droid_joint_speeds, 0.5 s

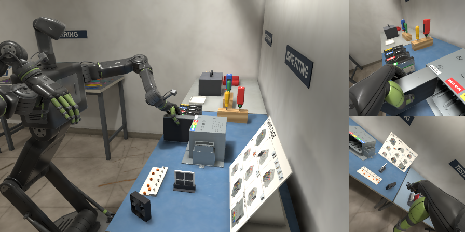R joints 58 102 -15 128 103 -88 34, 311 -367 379, 0 0 -100, 100 0 0, 96, tips 15 -12 123, 21 106 124, 4 106 125, -13 107 122, -28 104 102. L joints 98 34 -117 100 -126 93 -15, 560 253 127, 44 -1 -90, -8 -100 -3, 35, tips 14 -22 124, 21 -73 126, 4 -72 125, -12 -71 122, -28 -70 110. Torso joints 421. Base. Camera 828 -1040 676, -21 91 -37, 98 21 -3

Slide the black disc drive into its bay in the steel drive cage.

[-0.01, -0.01, 0.01, 0.00, -0.01, 0.00, 0.00, 0.00, 0.000, 0.000, 0.000, 0.000, 0.000, 0.000, 0.000, 0.000, 0.000, 0.000, 0.000, 0.000, 0.000, 0.000, 0.000, -0.05, -0.12, 0.03, -0.33, 0.01, -0.12, -0.13, 0.79, 0.000, 0.000, 0.000, 0.000, 0.000, 0.000, 0.000, 0.000, 0.000, 0.000, 0.000, 0.000, 0.000, 0.000, 0.000, 0.000, 0.000, 0.000, 0.000]
